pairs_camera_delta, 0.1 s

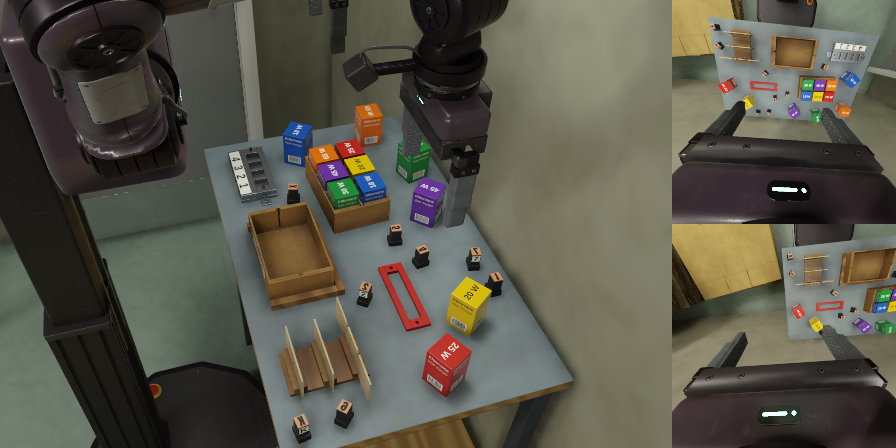R 104 -50 712, -1 71 71, -29 -68 68, 110. L -15 -302 989, -1 71 70, -29 -68 68, 110. Base. Camera 1867, 1 -71 -71

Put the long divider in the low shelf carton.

R: position x=+1 y=+1 z=+0 | L: position x=+1 y=+1 z=+0 rotation rx=+0.0 ry=+0.0 rz=+0.1 | base forward=+0 left=+1 turn_left=+0.0
